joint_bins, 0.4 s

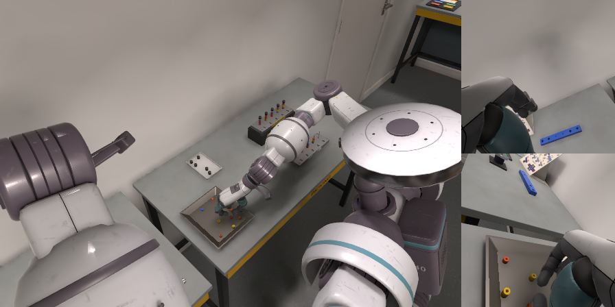R joints 103 48 -104 131 35 -50 57, 549 -11 44, 7 6 -100, 71 70 9, 3, tips 24 41 133, 26 76 136, 9 54 93. L joints 36 114 28 98 111 -89 18, 502 515 675, 0 0 -100, -100 0 0, 119, tips 21 14 152, 30 -130 154, 6 -130 154. Torso joints 480. Base. Camera 99 610 1130, 41 -59 -70, -83 -56 -2

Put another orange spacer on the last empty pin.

125 97 128 115 128 128 125 7 128 128 128 128 128 128 128 128 128 128 128 128 128 128 128 128 255 128 128 128 128 128 128 128 128 128 128 128 128 128
